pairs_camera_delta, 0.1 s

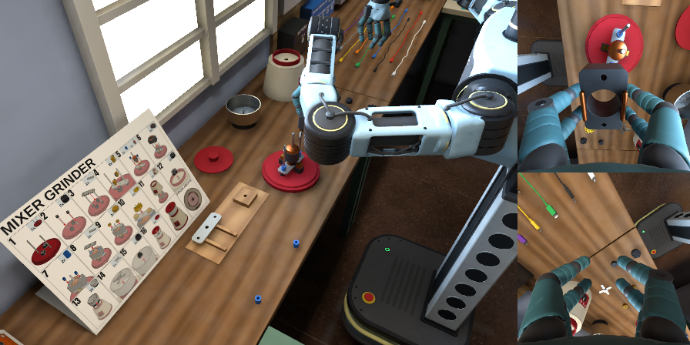R 384 -450 1323, 0 71 70, 44 63 -64, 36, tips 19 -26 131, 19 26 131, -19 26 131, -19 -26 131. L 151 -168 1052, 0 71 70, -89 -32 33, 51, tips 19 33 130, 19 -34 131, -19 -33 131, -19 34 131. Base. Camera 815, 0 -71 -70

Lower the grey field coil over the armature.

R: position x=+0 y=+1 z=+0 rotation rx=+0.1 ry=+0.0 rz=+0.0 grip=+1 thumb thumb_x=+0 thumb_y=+0 thumb_z=+0 index index_x=+0 index_y=+0 index_z=+0 middle middle_x=+0 middle_y=+0 middle_z=+0 ring ring_x=+0 ring_y=+0 ring_z=+0 | L: position x=-45 y=+14 z=-36 rotation rx=+0.0 ry=+6.8 rz=+6.7 grip=-15 thumb thumb_x=+0 thumb_y=-31 thumb_z=-11 index index_x=+0 index_y=+47 index_z=-22 middle middle_x=+0 middle_y=+47 middle_z=-22 ring ring_x=+0 ring_y=-47 ring_z=-22 | base forward=+0 left=+0 turn_left=+0.0
